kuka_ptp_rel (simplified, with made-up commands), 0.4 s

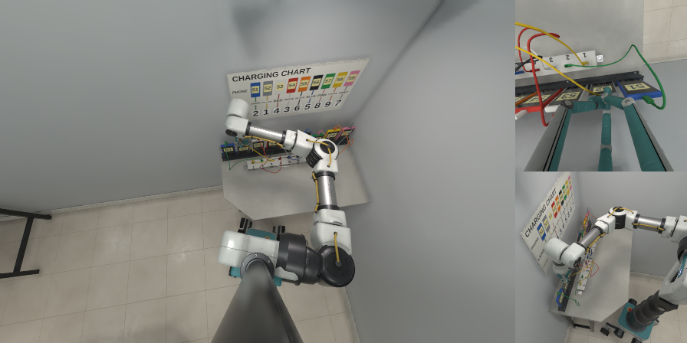R joints 82 -1 -83 90 77 -96 16, 530 188 165, 7 1 -100, 30 95 3, 28, tips 0 14 192, -10 -18 191, 27 -2 188. Torso joints 429. Base. Camera 39 9 1078, 35 7 -93, 20 -98 0

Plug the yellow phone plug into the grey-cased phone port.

PTP_REL {A1 0.53, A2 -0.15, A3 0.54, A4 0.04, A5 0.51, A6 -0.58, A7 0.12}
GRIP(47.7)
